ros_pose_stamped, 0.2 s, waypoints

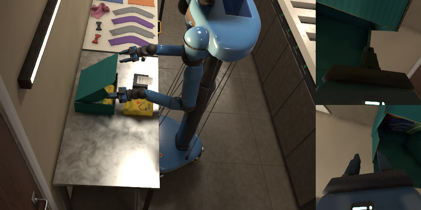R 454 -179 242, 90 1 -43, -18 91 -36, 50. L 515 116 171, 98 7 -18, -9 99 -10, 2. Base. Camera 388 1305 1653, -11 -61 -79, -99 0 13
right_pose: {position: {x: 0.4542, y: -0.1791, z: 0.2421}, orientation: {x: -0.179, y: 0.827, z: -0.107, w: 0.522}}
right_gripper: {position: 0.0502}
left_pose: {position: {x: 0.5154, y: 0.1164, z: 0.1709}, orientation: {x: -0.068, y: 0.764, z: -0.011, w: 0.642}}
left_gripper: {position: 0.0025}
base: {forward: 0.0000, left: 0.0000, turn_left: 0.000}

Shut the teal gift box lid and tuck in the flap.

right_pose: {position: {x: 0.4441, y: -0.1882, z: 0.2888}, orientation: {x: -0.308, y: 0.830, z: -0.160, w: 0.436}}
left_pose: {position: {x: 0.5151, y: 0.1169, z: 0.1702}, orientation: {x: -0.068, y: 0.764, z: -0.012, w: 0.641}}
left_gripper: {position: 0.0032}
base: {forward: 0.0000, left: -0.0003, turn_left: 0.000}
